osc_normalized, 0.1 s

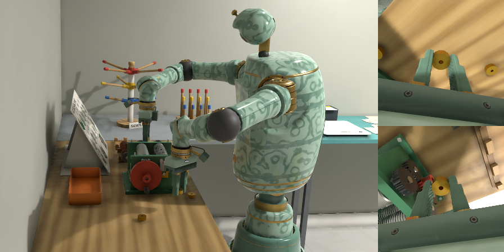R 482 -211 138, 0 0 -100, -17 -99 0, 26. L 372 210 80, 1 0 -100, 71 70 1, 25. Base. Camera 503 1817 708, -9 -97 -25, -100 8 5

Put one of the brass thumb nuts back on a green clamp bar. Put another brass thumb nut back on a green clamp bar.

[0.020, 0.024, 0.042, -0.003, 0.002, 0.264, 0.74, 0.010, -0.057, 0.047, 0.001, 0.001, 0.110, 0.75, 0.000, 0.000, 0.000]
